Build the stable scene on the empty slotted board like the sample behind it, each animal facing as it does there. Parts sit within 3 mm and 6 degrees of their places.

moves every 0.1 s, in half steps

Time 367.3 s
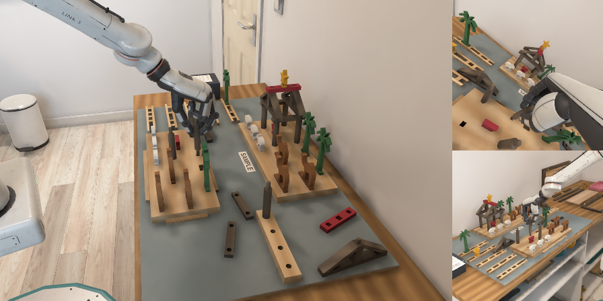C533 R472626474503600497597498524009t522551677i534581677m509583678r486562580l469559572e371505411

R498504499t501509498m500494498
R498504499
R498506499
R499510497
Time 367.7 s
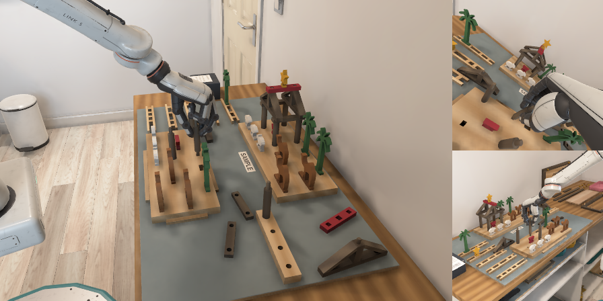C533 R472628474503600497597498524009t522551677i534581677m509583678r486562580l469559572e372506411

R499510497
R500508500500500500500
R500508500
R498510499
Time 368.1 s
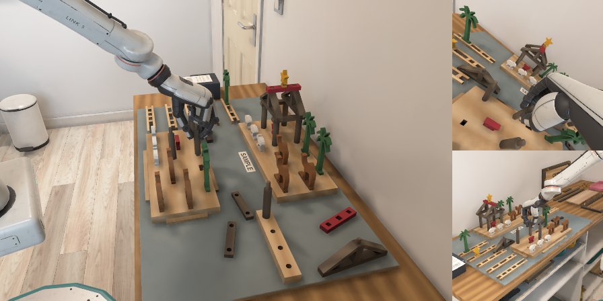C533 R472630474503600496597498524009t522551677i534581677m509583678r486562580l469559572e373506412

R499510497
R499506497
hold
R498498499t502512497i498495499m499493497
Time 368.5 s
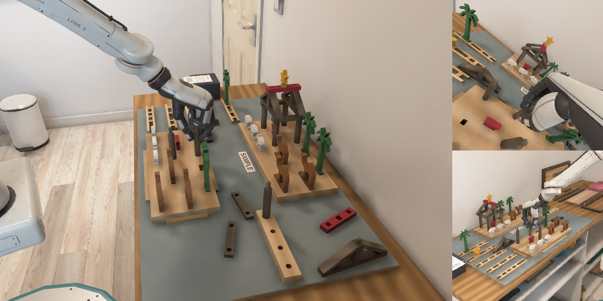C533 R472631474503600497597498524009t522551677i534581677m509583678r486562580l469559572e374506413

hold
hold
Ri499494498
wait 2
R499500497t501507498i499497499m500496498
